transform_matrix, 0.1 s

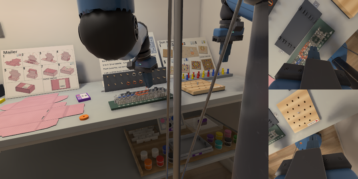R 435 -187 163, 14 0 -99, 0 -100 0, 2. L 422 135 79, 24 -16 -96, -69 -72 -5, 1. Base. Camera -223 172 250, 96 5 -28, 2 -100 -8
right matrix: 0.990 0.003 0.140 0.435 0.004 -1.000 -0.002 -0.187 0.140 0.002 -0.990 0.163; gripper: 0.002
left matrix: 0.681 -0.693 0.238 0.422 -0.676 -0.719 -0.160 0.135 0.282 -0.052 -0.958 0.079; gripper: 0.001
base: 0.000 0.000 0.000

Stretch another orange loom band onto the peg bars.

right matrix: 0.990 0.003 0.141 0.435 0.004 -1.000 -0.001 -0.187 0.141 0.002 -0.990 0.163; gripper: 0.006
left matrix: 0.766 -0.570 0.297 0.421 -0.566 -0.817 -0.107 0.138 0.304 -0.086 -0.949 0.079; gripper: 0.005
